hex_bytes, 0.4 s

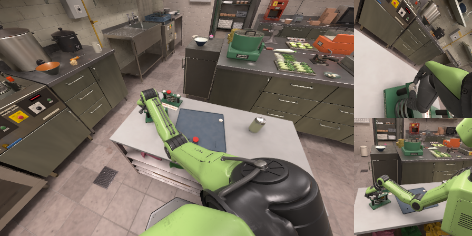R -199 557 558, 15 97 21, -80 -1 60, 8, tips 17 30 106, 18 64 108, 6 44 70, -10 40 62. Head -28 49. Camera 634, 0 75 66, 100 0 0

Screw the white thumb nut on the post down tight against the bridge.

80E7F480788AA82B8DFFF8008008008008008008008017D680080F7CA800800
